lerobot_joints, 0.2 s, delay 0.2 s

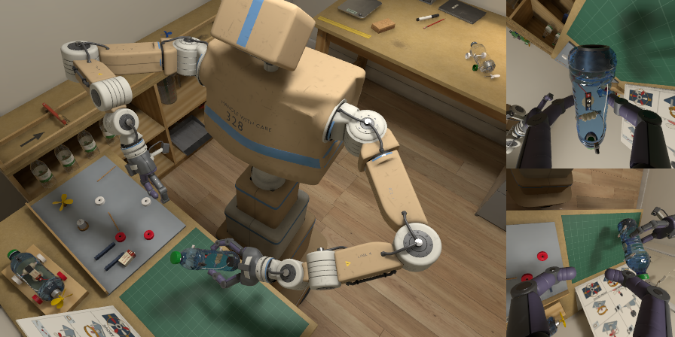R joints 104 40 -87 119 -64 8 98, 388 -109 215, 18 50 -85, 18 83 53, 39, tips 0 -28 130, 0 27 131. L joints 77 52 -97 106 -17 17 9, 420 90 145, 18 -89 -42, 78 39 -50, 44, tips 0 32 145, 0 -29 146. Torso joints 539. Base. Camera 710 410 1087, -50 -34 -79, -56 83 0
{"right_j1.pos": 104.4, "right_j2.pos": 40.5, "right_j3.pos": -86.7, "right_j4.pos": 119.3, "right_j5.pos": -63.6, "right_j6.pos": 8.1, "right_j7.pos": 98.1, "right_grip.pos": 31, "right_thumb_x.pos": 0.0, "right_thumb_y.pos": -27.9, "right_thumb_z.pos": 130.0, "right_index_x.pos": 0.0, "right_index_y.pos": 27.3, "right_index_z.pos": 130.6, "left_j1.pos": 76.8, "left_j2.pos": 52.4, "left_j3.pos": -96.6, "left_j4.pos": 106.4, "left_j5.pos": -16.9, "left_j6.pos": 16.7, "left_j7.pos": 9.2, "left_grip.pos": 35, "left_thumb_x.pos": 0.0, "left_thumb_y.pos": 32.3, "left_thumb_z.pos": 145.3, "left_index_x.pos": 0.0, "left_index_y.pos": -28.8, "left_index_z.pos": 146.1, "t1.pos": 538.6, "forward.pos": 0.0, "left.pos": 0.0, "turn_left.pos": 0.0}

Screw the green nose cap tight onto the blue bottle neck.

{"right_j1.pos": 104.1, "right_j2.pos": 55.2, "right_j3.pos": -89.1, "right_j4.pos": 130.9, "right_j5.pos": -70.0, "right_j6.pos": 3.4, "right_j7.pos": 89.0, "right_grip.pos": 31, "right_thumb_x.pos": 0.0, "right_thumb_y.pos": -28.6, "right_thumb_z.pos": 130.2, "right_index_x.pos": 0.0, "right_index_y.pos": 28.0, "right_index_z.pos": 130.3, "left_j1.pos": 73.6, "left_j2.pos": 50.9, "left_j3.pos": -88.0, "left_j4.pos": 105.2, "left_j5.pos": -25.4, "left_j6.pos": 19.1, "left_j7.pos": 57.0, "left_grip.pos": 24, "left_thumb_x.pos": 0.0, "left_thumb_y.pos": 15.9, "left_thumb_z.pos": 140.7, "left_index_x.pos": 0.0, "left_index_y.pos": -5.4, "left_index_z.pos": 138.9, "t1.pos": 538.5, "forward.pos": 0.1, "left.pos": 0.1, "turn_left.pos": 0.0}
